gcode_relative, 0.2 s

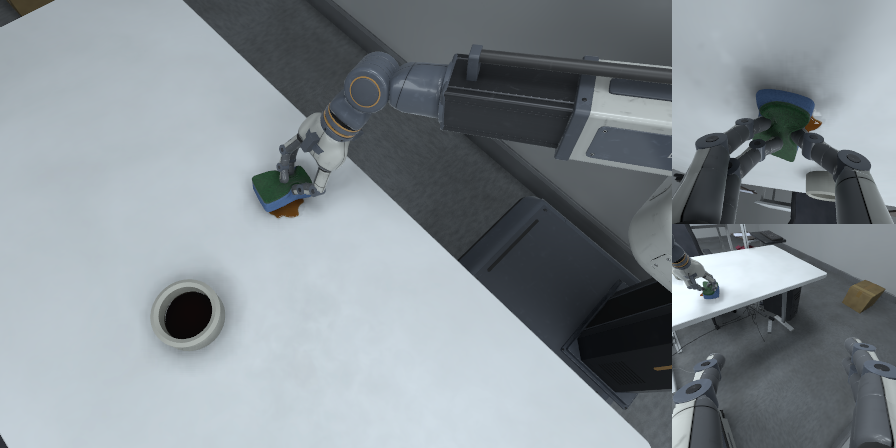R 605 -30 216, 49 66 -56, 83 -55 8, 126, tips 0 -75 146, 12 74 147, -12 74 147. L 571 521 41, 21 45 -87, -97 21 -12, 15, tips 0 16 145, 12 -22 147, -12 -8 144. Camera 270 745 726, 25 -30 -92, -68 -73 5

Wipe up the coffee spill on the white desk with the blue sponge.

T1 G91 G1 X0.0 Y-0.3 Z0.0
T2 G91 G1 X-11.9 Y17.5 Z-0.4 A0.0 B0.0 C0.0 S0.0
